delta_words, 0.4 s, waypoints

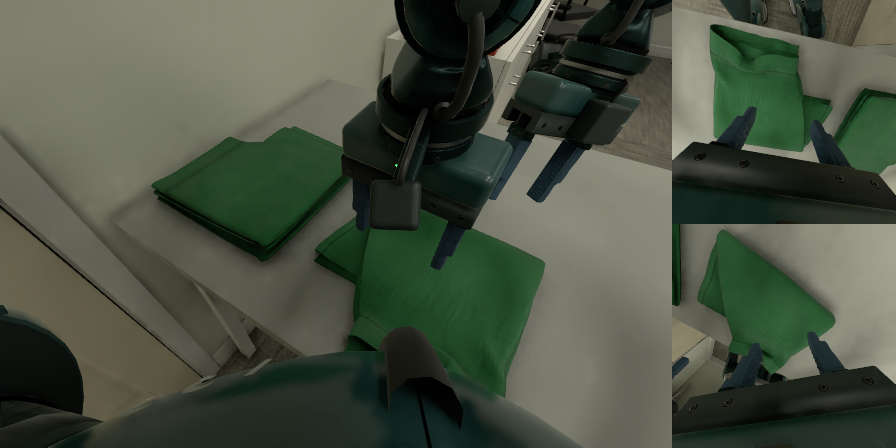R 221 241 274, -20 96 -19, 96 23 18, 63. L 66 231 193, 4 100 7, -82 -1 57, 75. Base. Head 12 48. Camera 1171, 0 74 67, 100 0 0

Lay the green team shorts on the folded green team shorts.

R right 6 down 12 away 2 tipnear 5 cw 13 tipright 3 open 1 L right 39 down 13 near 10 tipaway 0 B500500500 E500500
